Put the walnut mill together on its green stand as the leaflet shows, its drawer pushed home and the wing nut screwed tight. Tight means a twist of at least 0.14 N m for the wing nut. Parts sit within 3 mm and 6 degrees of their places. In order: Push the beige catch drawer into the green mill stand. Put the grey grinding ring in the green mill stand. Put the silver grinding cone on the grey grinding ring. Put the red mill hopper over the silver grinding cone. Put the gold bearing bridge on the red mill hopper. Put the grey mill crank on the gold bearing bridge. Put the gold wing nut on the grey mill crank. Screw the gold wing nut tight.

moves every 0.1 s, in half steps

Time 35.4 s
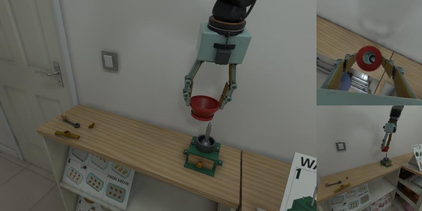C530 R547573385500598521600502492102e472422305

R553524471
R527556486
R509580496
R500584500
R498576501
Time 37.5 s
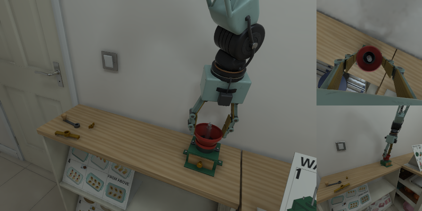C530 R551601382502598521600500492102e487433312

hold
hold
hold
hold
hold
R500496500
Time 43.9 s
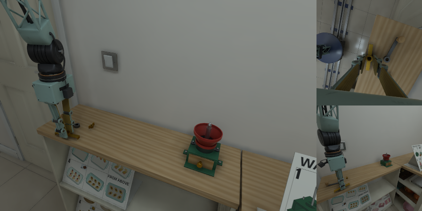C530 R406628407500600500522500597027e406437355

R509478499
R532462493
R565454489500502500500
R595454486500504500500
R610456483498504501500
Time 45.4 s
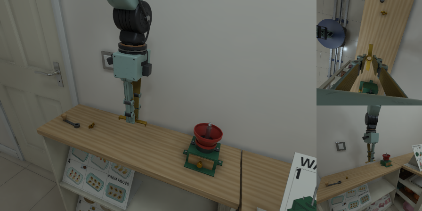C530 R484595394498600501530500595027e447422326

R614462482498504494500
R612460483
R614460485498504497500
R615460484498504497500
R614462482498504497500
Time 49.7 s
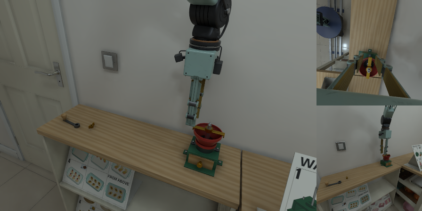C530 R533590389501600500539499592049e474430320

R381524536
R383520534501502502500
R385522533499504503500
R385524533501504504500
R383524534501504504500
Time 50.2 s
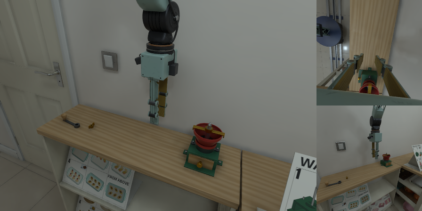C530 R502597398502600500542500591049e458428328

R382522533501504504500
R381522536
R383522534501504504500
R383522534
R383524534501504504500
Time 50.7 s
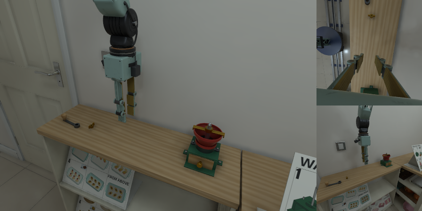C530 R470603408502600499545500589049e443428336

R381524536502504503500
R381524536
R382524533501502504500
R383524534501504504500
R384524536502504506500
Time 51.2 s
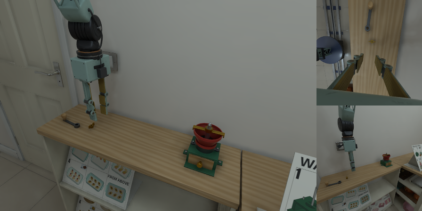C530 R438609417502600499548500588049e425431345

R384522536503504505500
R384524536
R395526531501502504500
R418526525501502504500
R448522516
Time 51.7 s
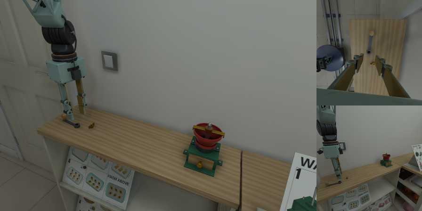C530 R411616425502600499550500587049e409436354

R474518508
R494510502
R498506501502502503500
hold
hold
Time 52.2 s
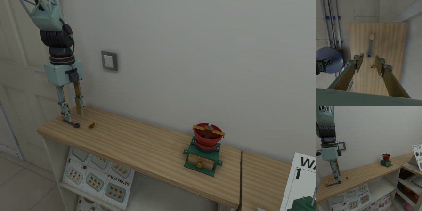C530 R409618426501600500551500586049e408438356

hold
R501518502
R503538501
R503552501
R500548500
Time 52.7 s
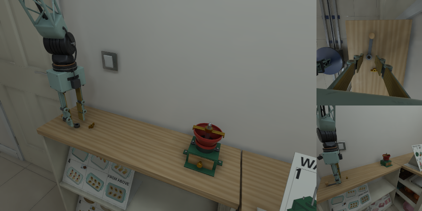C530 R409626426500600500551500586049e408442360

R499534498
R500520500
hold
R500502500
hold
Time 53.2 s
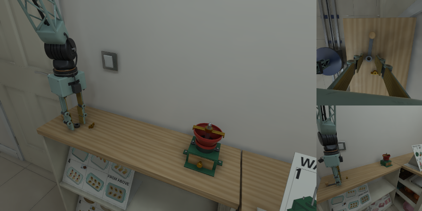C530 R409630426500600500551500586049e408445363

hold
hold
R500500500500500500464
hold
hold
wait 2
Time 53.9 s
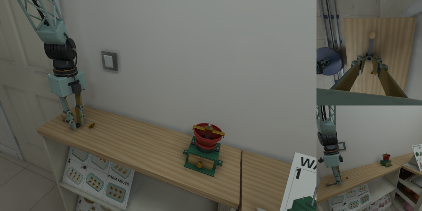C530 R409630426500600500551500586028e408445363

hold
hold
hold
R502490499
R503474498500502500500
R524454493500514500500
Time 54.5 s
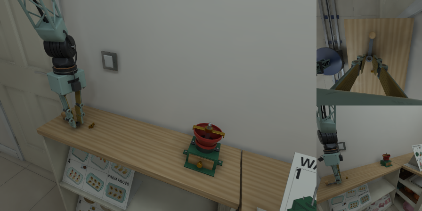C530 R410626425500600501552499585027e408443361

R555442484498534501500
R585442475498550501500
R605452469498562501500
R615462467498568501500
R618464467497570499500
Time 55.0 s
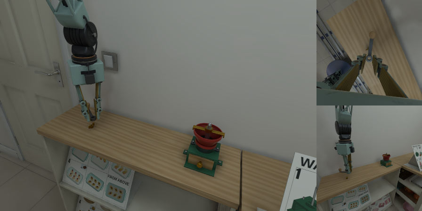C530 R436613418498600501589501546027e423434349

R618464467498570497500
R617464466497570495500
R617466466498570497500
R615464467498570497500
R618464467498570497500
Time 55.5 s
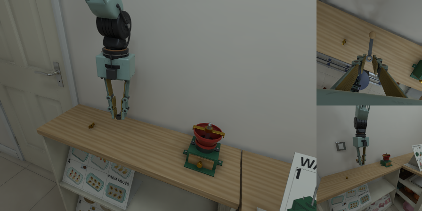C530 R468603408498600501598502481027e440428338

R617466468498568497500
R617464468498568497500
R617464466498570497500
R618464467498570497500
R618464467498570497500
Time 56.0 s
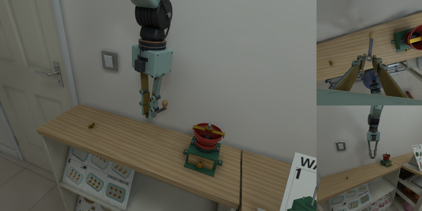C530 R499593399498600501565502424027e455426327

R618464467498570497500
R618466467498570497500
R617466468498570497500
R617466468498568494500
R615466467498568494500
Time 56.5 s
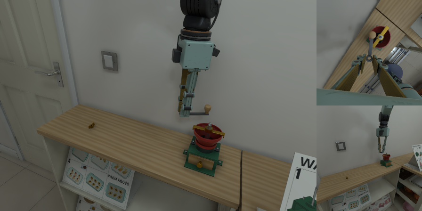C530 R531583389498600500505501400027e469427319

R611466470499566496500
R597474475498556497500
R576486479498544497500
R550500488499528496500
R525506495499514496500
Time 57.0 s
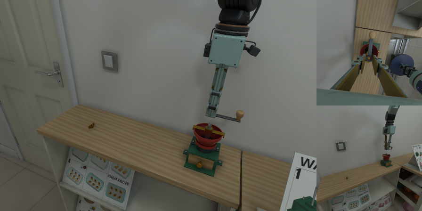C530 R551579383498600500463500407027e480430315

R507508500
hold
hold
R500500500
hold
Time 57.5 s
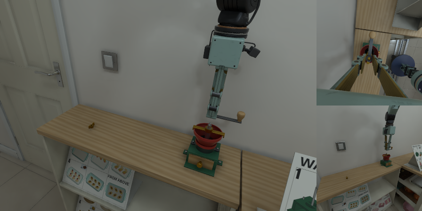C530 R552580383500600500462500407027e480431315

hold
hold
hold
R502512499500502500500
R502526499
R502536499
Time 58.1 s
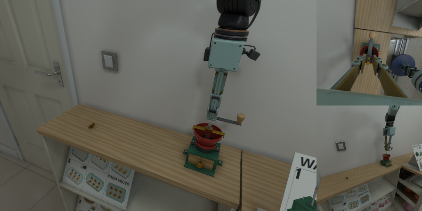C530 R552583383499600500462500408027e481432316

R500536500
R500526500
R501516502501500497500
R500510500
R500510500
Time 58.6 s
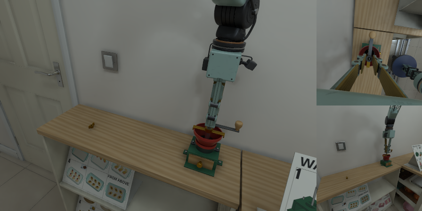C530 R552589383500600500462500408027e483434318

hold
hold
hold
hold
R500506500
R500512500
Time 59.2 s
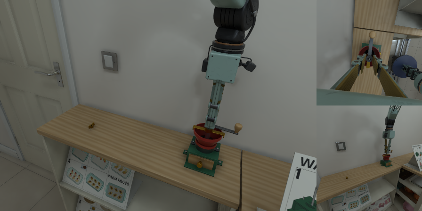C530 R552590383500600500462500408027e483435319

R500514500
R500510500
hold
hold
R500502500500500500529
hold
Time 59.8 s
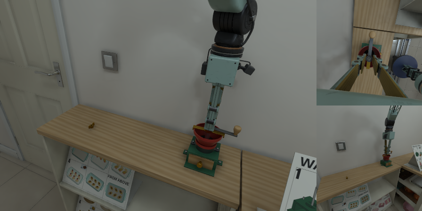C530 R552592383500600500462500408027e484435319

hold
hold
hold
hold
R500496500
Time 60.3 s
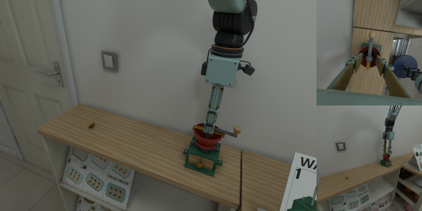C530 R552593383500600500462500408057e484436319

R498482501
R494468502
R470464509
R442474518500502500500
R413496528
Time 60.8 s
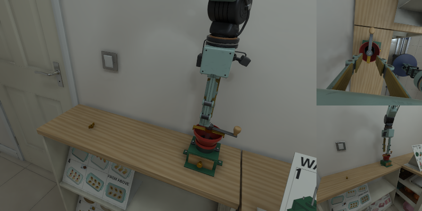C530 R546586385500600500461501408056e478431318

R396520535
R388532538
R386532539499502503500
R386532539
R385534538
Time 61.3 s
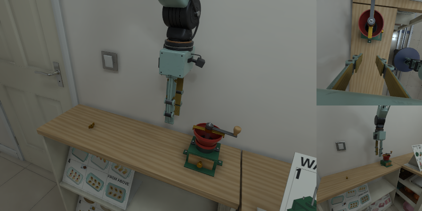C530 R516593396501600500460500408056e464429326

R387532537
R387532537
R385534538502502503500
R385534538
R388534538
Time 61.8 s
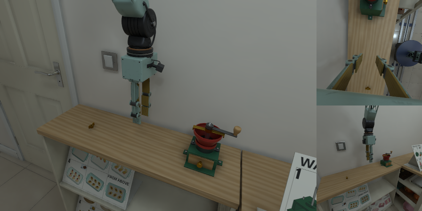C530 R485602406502600500459501409056e449429335

R387534537501500504500
R385532538
R386532539
R386534539501502504500
R386536539
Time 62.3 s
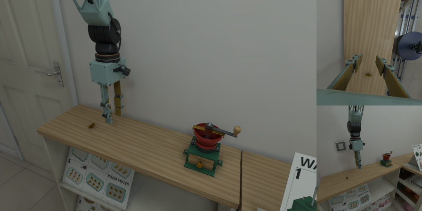C530 R454611416502600499458500409056e434434347

R388532538
R391532536
R409534531
R434532524502502503500
R465522512
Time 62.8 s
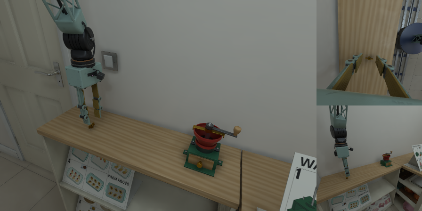C530 R428620425502600499457500410056e419440357

R486514505
R498508501
hold
hold
hold
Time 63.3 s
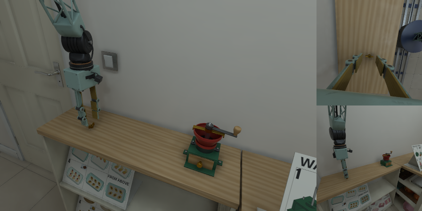C530 R427622426500600500457500410056e419441358

R502512499501496502500
R503522498501494502500
R502528499500496500500
R500526500
R500520500
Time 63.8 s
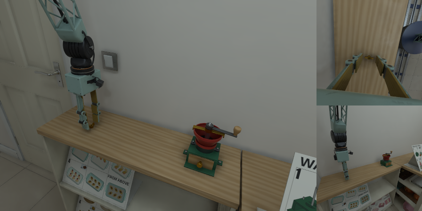C530 R427628425500600500460500408056e420444361

R501510502
R500504500
R500504500
hold
hold
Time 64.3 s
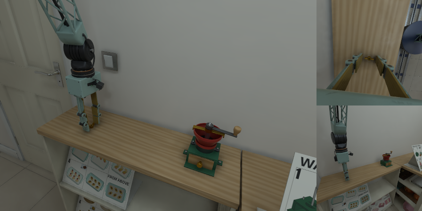C530 R427629425500600500460500408056e420445362

hold
R500500500500500500468
hold
hold
hold
hold
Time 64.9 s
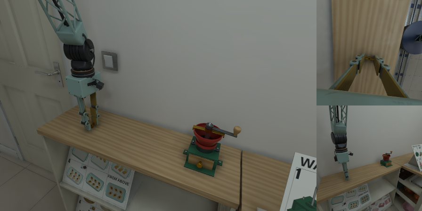C530 R427629425500600500460500408037e420445362

hold
R503490501500498500500
R508476497500496500500
R529462490500490500500
R563456479500478500500
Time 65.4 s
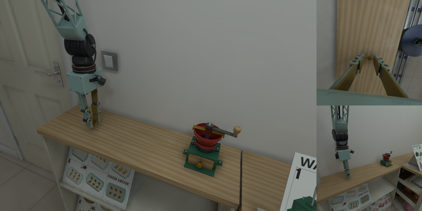C530 R431624424501600500466501406037e421442359

R593454470498466501500
R607456465498462501500
R610460463499460498500
R610460463498460497500
R610460463498460497500
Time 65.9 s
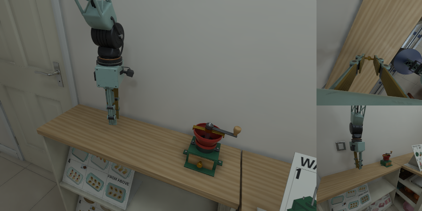C530 R460612414499600501502501400037e437434346

R612460465498460497500
R612460462498460497500
R612460462498460497500
R612460465498460497500
R612458465498460497500
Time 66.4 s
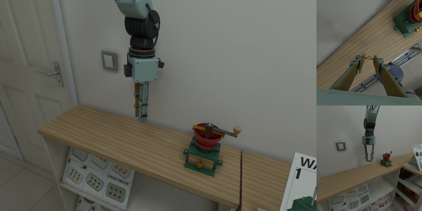C530 R487602405498600501536502407037e452429334

R613460463498460497500
R613460463499460496500
R612460465499460496500
R612460465499460496500
R612462465497460495500
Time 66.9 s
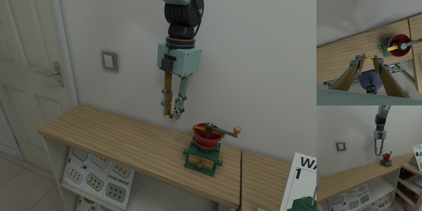C530 R521590394498600501572502430037e465428323

R610460463498460497500
R609462464498460497500
R607466465499460496500
R593480473499466496500
R570500478498476497500
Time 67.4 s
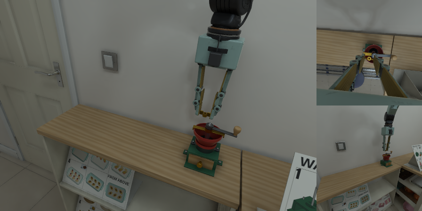C530 R548581384498600501591502459037e478430316

R543516488498486497500
R518518495
R503512501
hold
R498504501
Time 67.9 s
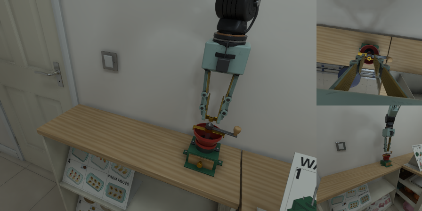C530 R552584383500600500593500463037e481432317

hold
hold
hold
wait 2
R500506500
R500512500
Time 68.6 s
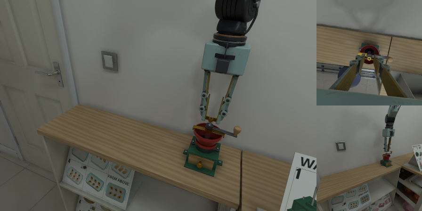C530 R552585383500600500593500463037e481433317

R500514500
R500512500
R500510500
R500508500
hold
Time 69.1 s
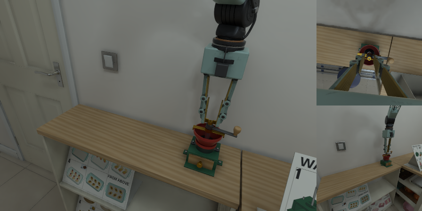C530 R552588383500600500593500463037e482434318

R500502500500504500500
R500502500500528500500
R500502500500554500500
R500502500500568500500
R500502500500570500500
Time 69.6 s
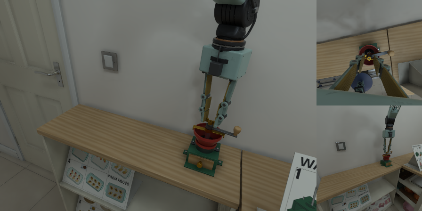C530 R552588383500600500575500434037e482434318

R500502500500568500500
R500502500500562500500
R500502500500540500500
hold
hold
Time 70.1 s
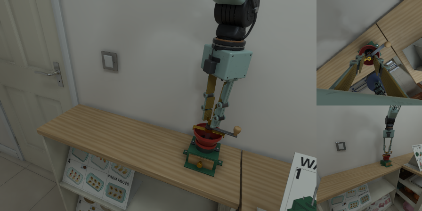C530 R552588383500600500540500408037e482434318

hold
R500502500500500500510
R500502500500500500507
hold
hold
R486498497
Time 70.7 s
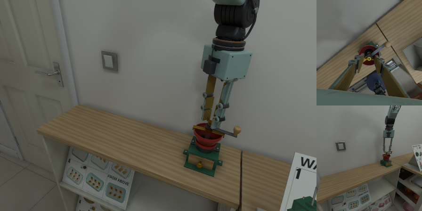C530 R552588383500600500540500408044e482434318

R462496490500502500500
R450494498
R458496524500502500500
R472502548498504501500
R482502551
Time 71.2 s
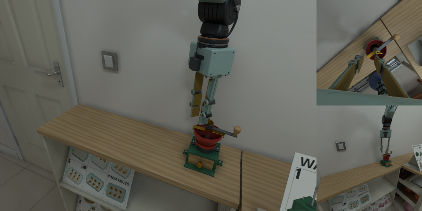C530 R541588389500600500537500407044e477431319

R505500543500502500500
R534500532501502502500
R556502525501504502500
R565502523
R554502509502502499500
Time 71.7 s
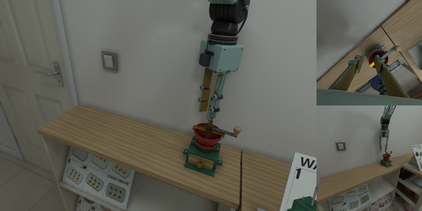C530 R553587397499600499535499406044e483439325

R539506483503502498500
R523502460503502498500
R515498451503502498500
R494500456502504499500
R466498465
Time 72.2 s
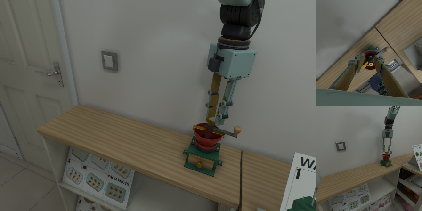C530 R556588387500600501532501405044e485437320

R445498477497502499500
R438498480497502499500
R448500495497504499500
R465500519498504501500
R479502544
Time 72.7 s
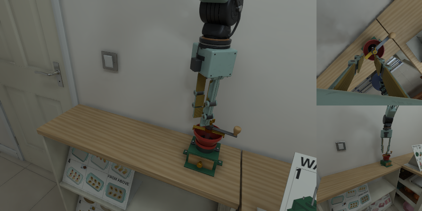C530 R543588387501600500529500404044e477431318

R488500550499502503500
R508500543499502503500
R538502530498504501500
R559502522
R566502518503502501500
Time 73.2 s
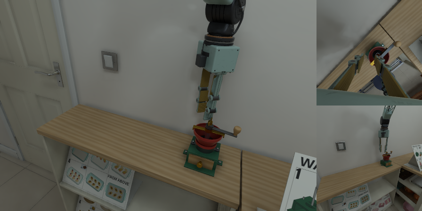C530 R550588396500600499527499404044e481437325

R556502503
R539504478503502498500
R522500458503504498500
R509498450
R491500455499504498500
